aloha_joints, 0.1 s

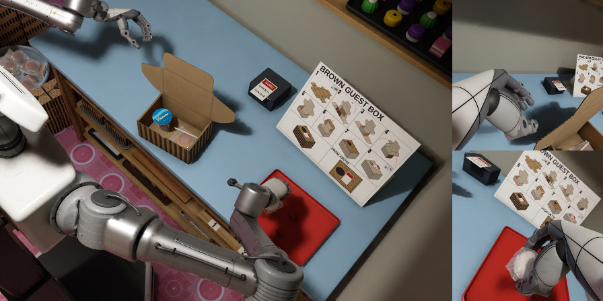R joints 59 86 -104 122 7 -43 107, 554 -396 895, 6 -1 -100, 99 -11 6, 57, tips 13 15 134, 25 87 135, 7 89 135, -12 83 131. L joints 69 86 -91 121 46 -9 100, 622 241 1064, -1 -71 -71, -100 0 1, 27, tips 15 -29 134, 25 -72 135, 6 -73 135, -11 -73 131. Torso joints 773. Base. Camera -54 -621 2213, 42 29 -86, 67 -74 8
[1.204, 1.496, -1.590, 2.104, 0.804, -0.163, 1.753, 0.26, 0.015, -0.029, 0.134, 0.025, -0.072, 0.135, 0.006, -0.073, 0.135, -0.011, -0.073, 0.131, 1.038, 1.501, -1.808, 2.126, 0.121, -0.754, 1.863, 0.55, 0.013, 0.015, 0.134, 0.025, 0.087, 0.135, 0.007, 0.089, 0.135, -0.012, 0.083, 0.131, 0.773, 0.000, 0.000, 0.000]

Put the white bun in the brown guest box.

[1.202, 1.496, -1.588, 2.104, 0.803, -0.163, 1.754, 0.26, 0.015, -0.029, 0.134, 0.025, -0.073, 0.135, 0.006, -0.072, 0.135, -0.011, -0.073, 0.131, 1.057, 1.434, -1.789, 2.204, 0.137, -0.864, 1.840, 0.41, 0.013, 0.027, 0.133, 0.024, 0.081, 0.135, 0.006, 0.085, 0.134, -0.012, 0.083, 0.131, 0.773, 0.000, 0.000, 0.000]
